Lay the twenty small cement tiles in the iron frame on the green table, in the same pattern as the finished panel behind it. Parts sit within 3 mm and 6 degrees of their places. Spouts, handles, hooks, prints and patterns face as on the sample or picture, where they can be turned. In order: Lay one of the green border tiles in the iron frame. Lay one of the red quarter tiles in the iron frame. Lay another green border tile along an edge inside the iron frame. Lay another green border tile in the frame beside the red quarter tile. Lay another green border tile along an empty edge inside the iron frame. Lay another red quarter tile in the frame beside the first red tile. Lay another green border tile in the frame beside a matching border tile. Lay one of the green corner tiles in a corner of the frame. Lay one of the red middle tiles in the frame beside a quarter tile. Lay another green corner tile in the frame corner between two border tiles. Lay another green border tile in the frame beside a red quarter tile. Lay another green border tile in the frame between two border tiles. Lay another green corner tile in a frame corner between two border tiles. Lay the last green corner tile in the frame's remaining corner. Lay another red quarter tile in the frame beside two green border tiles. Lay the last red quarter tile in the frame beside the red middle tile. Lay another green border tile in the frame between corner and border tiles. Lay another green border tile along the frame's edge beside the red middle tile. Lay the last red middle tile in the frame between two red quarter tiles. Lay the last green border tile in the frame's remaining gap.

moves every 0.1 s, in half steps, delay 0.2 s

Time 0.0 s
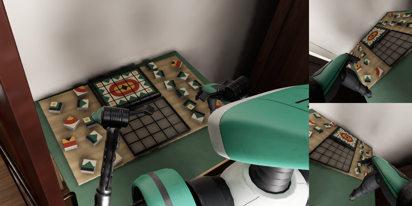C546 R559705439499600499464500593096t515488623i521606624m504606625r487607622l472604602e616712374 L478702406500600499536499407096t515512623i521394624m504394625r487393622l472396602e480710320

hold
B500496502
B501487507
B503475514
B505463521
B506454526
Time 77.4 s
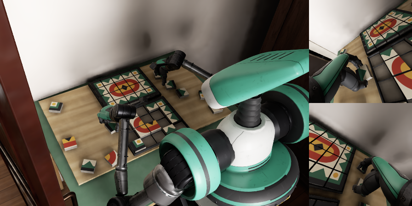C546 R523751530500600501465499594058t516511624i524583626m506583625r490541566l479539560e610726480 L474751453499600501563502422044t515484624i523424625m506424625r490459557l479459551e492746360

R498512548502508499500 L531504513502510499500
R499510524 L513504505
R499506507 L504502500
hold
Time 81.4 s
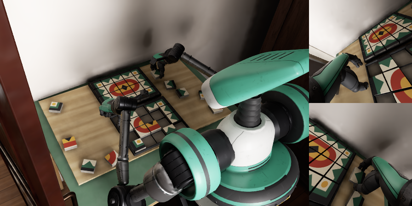C546 R518751536500600502445498583045t515516624i524576625m506576625r491541557l479540552e608723482 L470751463499600503567502426057t515490625i524418625m506418626r490460566l479461559e492746368

R476498428498440501500 L412500528503468501500
R476500428500440500500 L412500528503470501500
R476500428500440500500 L412498528503470501500
R476500428498438501500 L414498527503468501500
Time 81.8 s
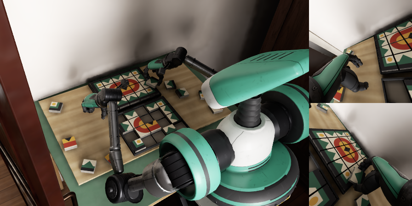C546 R513751520499600502414498551045t515516624i524576625m506576625r490542556l478541551e613725482 L451751469500600503583502444057t515490625i524418625m506418626r490460566l479460560e489742378

R476500428497438499500 L414500527503468501500
R476500428497440499500 L413500530503468501500
R476500428498440501500 L413500530502470504500
R477498429500440500500 L414502527502470504500
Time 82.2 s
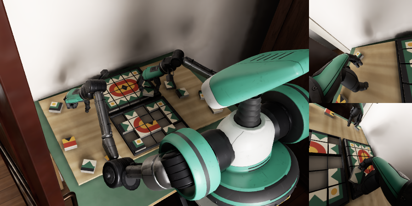C546 R509751506499600501401498513045t515516624i524576625m506576625r490542556l478541551e612725481 L434751474499600505593502462057t515490625i524418625m506418626r490460566l479460560e486736389

R477500429500442500500 L415504529503470503500
R480502437500448500500 L424506525503472503500
R484504450500458500500 L439508521502478504500
R491504467498474501500 L460510514501486502500
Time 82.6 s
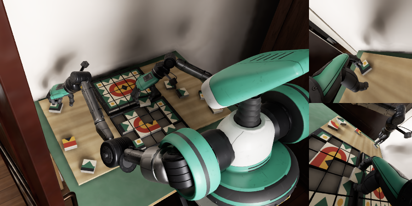C546 R504751489499600500407499463045t515516624i524576625m506576625r490542556l478541551e605724480 L412752480498600506599503487057t515490625i524418625m506418626r490460566l479460560e483724402

R496504484498488501500 L483508507501494502500
R500502496 L494506500
hold
R500498500500500500500
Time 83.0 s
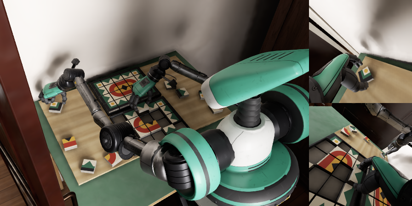C546 R502752483498600499415498448045t515516624i524576625m506576625r490542556l478541551e600723479 L405754483497600506600503496057t515490625i524418625m506418626r490460566l479460560e482714410

hold
hold
L502498499
hold
hold
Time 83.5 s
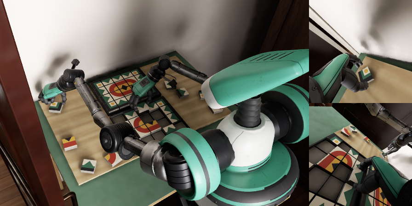C546 R502752483498600499415498448045t515516624i524576625m506576625r490542556l478541551e600723479 L405754483496600506600504496057t515490625i524418625m506418626r490460566l479460560e482714410

R500506500 L499510498
R500514500 L500522496
R500518500 L501526497
R498516501500502500500 L499522498
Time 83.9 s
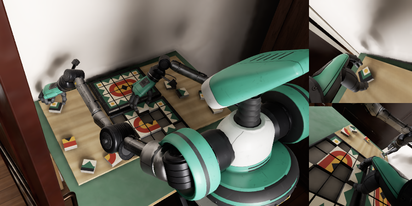C546 R502753483498600499415498448045t515516624i524576625m506576625r490542556l478541551e600723479 L405755482496600506600504496057t515490625i524418625m506418626r490460566l479460560e483715409

R500512500 L502518499
R500506500 L502512499
R500502500
hold
